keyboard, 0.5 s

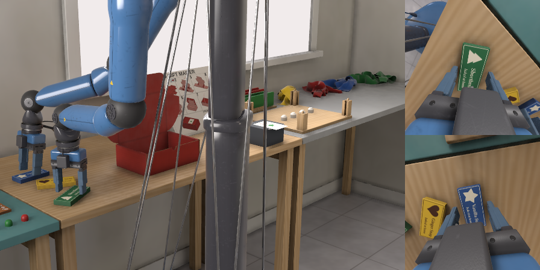R -564 643 1841, -9 99 -11, -75 0 66, 67. L -393 644 1669, 1 100 -1, -97 1 26, 68. Base. Camera 675, 0 27 96, 100 -1 0

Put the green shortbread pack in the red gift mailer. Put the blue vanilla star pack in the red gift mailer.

R> f13 x6 L> d1 f14 x6
